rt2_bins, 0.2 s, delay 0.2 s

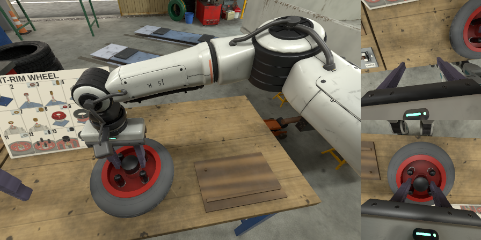R 403 93 943, 0 0 -100, 11 99 0, 62. L 329 360 1003, 0 0 -100, 1 -100 0, 104. Base. Camera 149 -13 1368, 68 -11 -72, -16 -99 0

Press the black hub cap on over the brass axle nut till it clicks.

0 127 122 145 128 128 128 132 128 128 128 128 128 128 47 128 128 128
